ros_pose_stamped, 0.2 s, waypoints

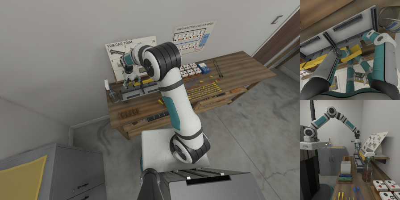R 619 292 220, 13 3 -99, 89 45 12, 16, tips 0 -9 147, 58 -19 147, 11 16 149, -10 16 150, -58 -19 147. Base. Head -5 58. Camera 11 183 891, 52 -5 -85, -9 -100 0
pose: {position: {x: 0.6187, y: 0.2924, z: 0.2195}, orientation: {x: 0.524, y: 0.849, z: 0.045, w: 0.046}}
gripper: {position: 0.0157}
thumb: {thumb_x: 0.0000, thumb_y: -0.0094, thumb_z: 0.1466}
index: {index_x: 0.0584, index_y: -0.0189, index_z: 0.1466}
middle: {middle_x: 0.0109, middle_y: 0.0159, middle_z: 0.1492}
ring: {ring_x: -0.0101, ring_y: 0.0159, ring_z: 0.1500}
little: {little_x: -0.0581, little_y: -0.0186, little_z: 0.1467}
base: {forward: 0.0000, left: 0.0000, turn_left: 0.000}
head: {pan: -0.088, tilt: 1.016}

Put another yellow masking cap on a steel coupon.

pose: {position: {x: 0.6295, y: 0.3097, z: 0.2221}, orientation: {x: 0.589, y: 0.805, z: 0.057, w: 0.048}}
gripper: {position: 0.0003}
thumb: {thumb_x: 0.0000, thumb_y: -0.0049, thumb_z: 0.1447}
index: {index_x: 0.0588, index_y: -0.0191, index_z: 0.1470}
middle: {middle_x: 0.0099, middle_y: 0.0126, middle_z: 0.1471}
ring: {ring_x: -0.0087, ring_y: 0.0110, ring_z: 0.1476}
little: {little_x: -0.0583, little_y: -0.0187, little_z: 0.1472}
